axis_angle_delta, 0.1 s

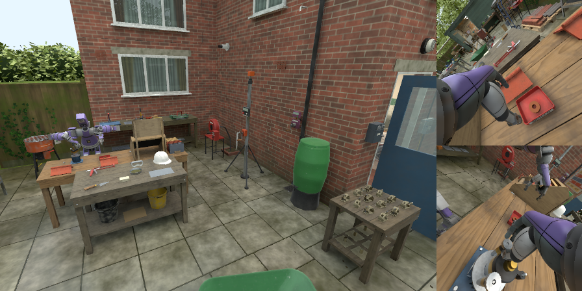R 489 -104 976, 0 0 -100, -8 100 0, 27, tips 15 26 124, 24 68 125, 6 68 125, -10 40 62. L 495 231 1004, 3 9 -100, -100 -1 -3, 49, tips 15 -3 124, 15 -90 125, 6 -44 74, -10 -40 66. Base. Camera 4045 544 2097, -85 40 -34, 42 91 1

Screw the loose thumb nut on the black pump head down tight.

right position: 0.0 0.0 -0.1; rotation: 0.00 0.00 1.00 26.0; gripper: 2.3; thumb: 0.0 0.4 0.0; index: 0.0 -0.4 0.0; middle: 0.1 -0.4 0.0; ring: 0.0 0.0 0.4
left position: 0.0 0.0 0.0; thumb: 0.0 0.0 0.0; index: 0.0 0.0 0.0; middle: 0.0 0.0 0.0; ring: 0.0 0.0 0.0
base: 0.0 0.0 0.0
